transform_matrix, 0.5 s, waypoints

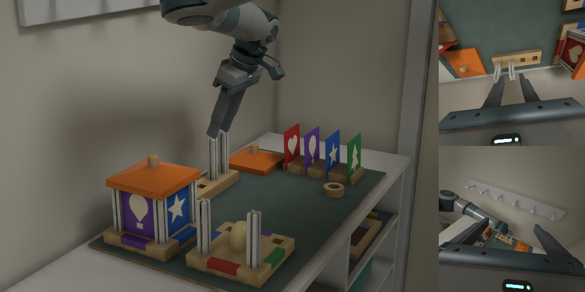R 550 -37 623, 65 58 -50, 66 -75 0, 128. L 722 134 161, 35 14 -93, -38 93 0, 42. Camera -307 895 577, 76 -56 -34, -60 -80 -1
right matrix: 0.375 0.663 0.648 0.550 0.329 -0.749 0.575 -0.037 0.867 -0.003 -0.499 0.623; gripper: 0.128
left matrix: -0.857 -0.376 0.351 0.722 -0.350 0.927 0.139 0.134 -0.378 -0.004 -0.926 0.161; gripper: 0.042

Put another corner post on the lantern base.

right matrix: 0.374 0.663 0.649 0.550 0.329 -0.749 0.575 -0.037 0.867 -0.002 -0.498 0.623
left matrix: -0.863 -0.368 0.345 0.742 -0.340 0.930 0.141 0.143 -0.373 0.004 -0.928 0.111
